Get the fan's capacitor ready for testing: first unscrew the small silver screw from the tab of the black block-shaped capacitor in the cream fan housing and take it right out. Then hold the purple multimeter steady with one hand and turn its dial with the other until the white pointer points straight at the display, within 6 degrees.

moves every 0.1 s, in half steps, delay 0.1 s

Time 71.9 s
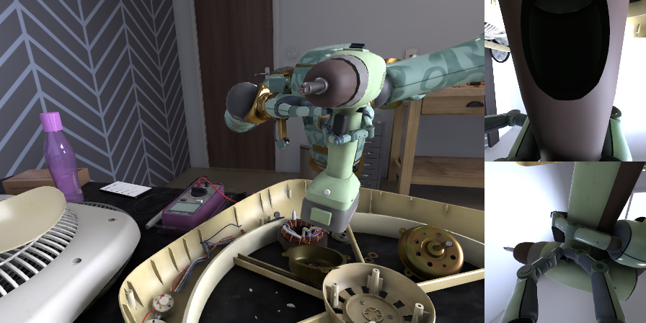C518 R522517347558500419581500558002t500493596i500507597e497531445 L525525340445527421583501444000t500506590i500504595e610499375

R458506536i500501500
R473504525i500496499
R491500512i500495498
Li500534451
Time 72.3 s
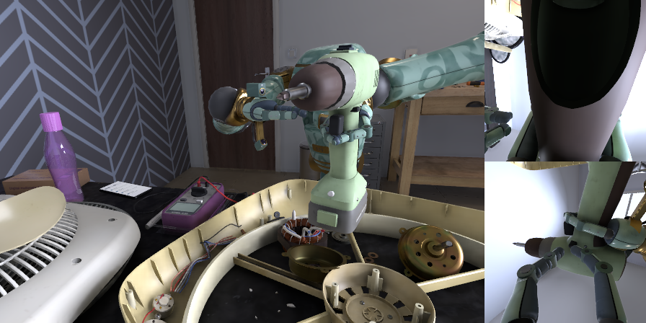C518 R515518352558500419581500558005t500494596i500509598e492533449 L525525340446528421583501444000t500506590i500504595e610499375

hold
Rt500502501i500496500
R506490496500494500500t500504501i500495500
R513484485500486500500t500504500i500495500
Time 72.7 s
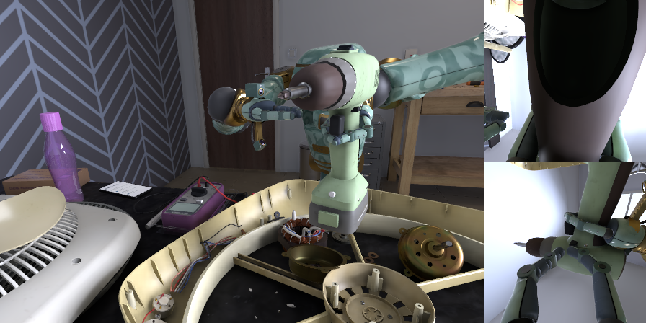C518 R515518352558500419581500558000t500495596i500506597e494532448 L525525340446527421583501444000t500506590i500504595e610499375

R519486485500482500500t500508496i500487494
R522492491500484500500t500521485i500470476
R518494495t500519487i500472478
R514496499500498500500t500511494i500483489
